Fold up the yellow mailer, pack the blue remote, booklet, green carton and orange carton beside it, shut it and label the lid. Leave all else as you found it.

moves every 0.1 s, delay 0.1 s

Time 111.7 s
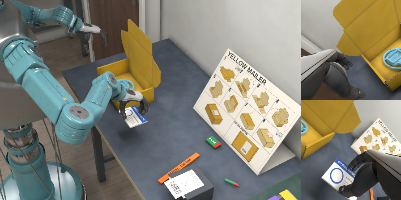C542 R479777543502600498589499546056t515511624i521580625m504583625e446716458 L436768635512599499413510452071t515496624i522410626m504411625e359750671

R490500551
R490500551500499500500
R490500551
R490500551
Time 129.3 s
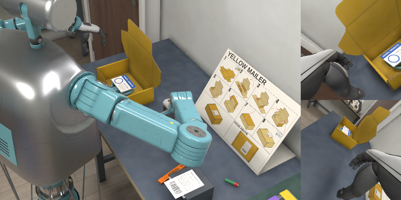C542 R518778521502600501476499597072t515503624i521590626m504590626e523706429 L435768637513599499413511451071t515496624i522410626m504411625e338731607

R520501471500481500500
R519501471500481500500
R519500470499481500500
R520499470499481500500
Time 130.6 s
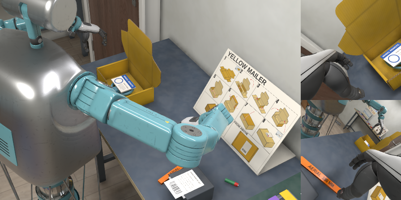C542 R533778499501600503433499575072t515503624i521590626m504590626e521701425 L435768637513599499413511451071t515496624i522410626m504411625e338731607

hold
hold
R500506500t501506500i500496500m500495500
R501512500
R501514500t500506500i500496500m500495500
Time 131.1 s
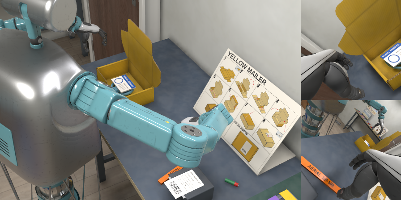C542 R533780499501600503433499575067t515506624i521588626m504588626e521703426 L435768637513599499413511451071t515496624i522410626m504411625e338731607

R500514500t500505500i500495500m500495500
R500514500t500505500m500495499
R501514500t500504500i500495500m500494499
R501514500t500504500i500495500m500495500
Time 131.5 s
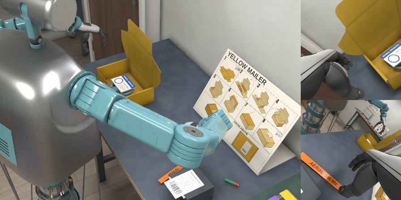C542 R533787499501600503434499575054t515513624i521582625m504580625e522705427 L435768637513599499413511451071t515496624i522410626m504411625e338731607

R500513500t500504500i500495500m500495500
R500513500t500504500i500495500m500495500
R501514500t500504500i500495500m500495500
R501514500t500504500i500495500m500495500
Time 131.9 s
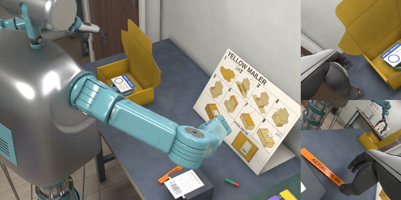C542 R533793499501600503433499575043t515517624i521576626m504574625e523708429 L435768637513599499413511451071t515496624i522410626m504411625e338731607

R500513500t500504500i500495500m500495500
R500513500t500504500i500495500m500495500
R501514499t500504500i500494500m500495500
R501516499t500504500i500494500m500495500
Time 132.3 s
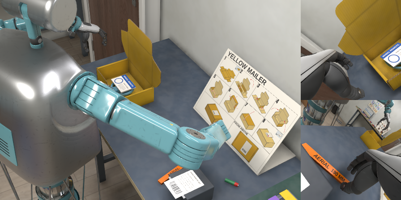C542 R534799499501600503433499575032t515522624i521569626m504568625e524711431 L435768637513599499413511451071t515496624i522410626m504411625e338731607

R500516500t500504500i500494500m500495500
R500510500t500504500i500494500m500495500
Rt500504500i500494500m500495500
Rt500505500i500494500m500495500
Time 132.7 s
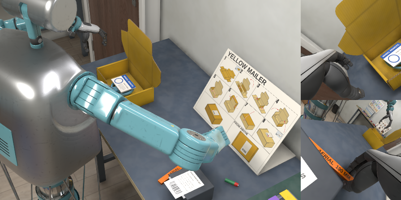C542 R534803499501600503434499575021t516526624i521562626m504562625e524714432 L435768637513599499413511451071t515496624i522410626m504411625e338731607

Rt500505500i500494500m500495500
Rt499500500i500498500m500495500
R500500500t500505498i500496498m500499499
Rt501512497i500493497m500498498
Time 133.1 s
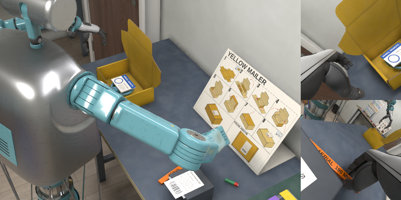C542 R534803499501600503433499575017t515526625i521558626m504558626e524713432 L435768637513599499413511451071t515496624i522410626m504411625e338731607

Rt501518495i500490496m500497498
Rm500496498
Rt501517495i499489496m500495498
R500499501 L499500497500499500500
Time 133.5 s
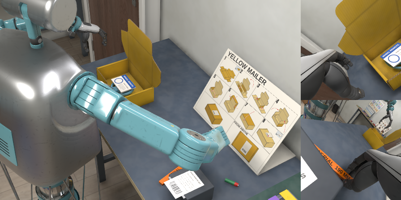C542 R534803499501600503434499575015t515529624i522558625m504559625e524713432 L435768637513599499413511451071t515496624i522410626m504411625e338731607

R500493501 L497500484500493500500
R500484500 L495501469500487500500
R500469499 L493500461500484500500
R500456499 L493500460500483501500
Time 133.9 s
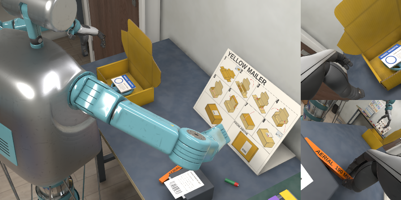C542 R534798499502600503434499575015t515529624i521558625m504559625e523710430 L434769628513599501421511440071t515496624i522410626m504411625e336733605

R500450500 L494500461500483500500
R498453503500502501500 L494501464500484500500
R489471516500508501500 L496500478499490500500
R480490530500515500500 L499500492
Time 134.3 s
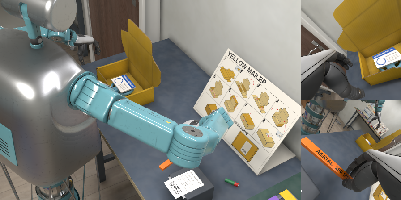C542 R533778500502600503436499577015t515529624i521558625m504559625e521702425 L431768612513599504437511423071t515496624i522410626m504411625e338739602

R475499537500518500500
R474500538500518500500 L500501500500500501500
R474500538500519500500 L500500500
R474500538500519501500e509515517
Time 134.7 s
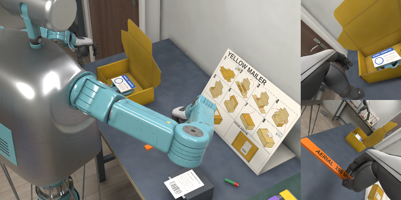C542 R522778516503600501457500590015t515529624i521558625m504559625e523706429 L431768611512599504438511422071t515496624i522410626m504411625e339740602

R473500538501519501500e510516523
R474499538501519500500
R474500538500519500500t503516496m501494498
R477500536500518500500
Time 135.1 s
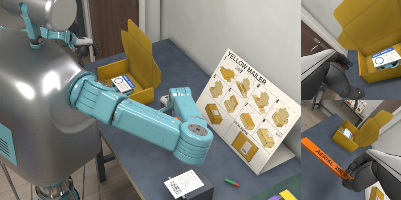C542 R511777532502600501484500599015t515529624i521558625m504559625e528715441 L431768612512599504438510422071t515496624i522410626m504411625e339740602

R486499523501512500500
R495499508
hold
hold
